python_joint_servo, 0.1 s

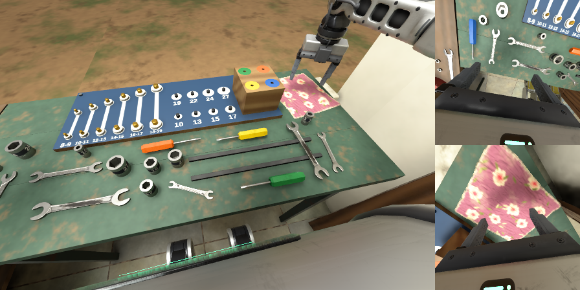R joints 91 51 -93 58 -88 88 -142, 542 -423 62, 0 0 -100, -51 -86 0, 90. L joints 113 85 -86 111 103 -115 29, 328 407 216, 0 0 -100, 0 -100 0, 110. Torso joints 326. Base. Head -12 55. Camera 110 -15 388, 56 -12 -82, -21 -98 0
right.servo_j([1.581, 0.888, -1.624, 1.018, -1.542, 1.534, -2.479])
right.gripper.move(0.090)
left.servo_j([1.978, 1.481, -1.493, 1.942, 1.796, -2.005, 0.513])
left.gripper.move(0.110)
torso.move(0.326)
base.move(0.000, 0.000, 0.000)
head.move(-0.210, 0.961)

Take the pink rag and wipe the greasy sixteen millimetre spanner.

right.servo_j([1.516, 0.878, -1.628, 1.001, -1.548, 1.465, -2.487])
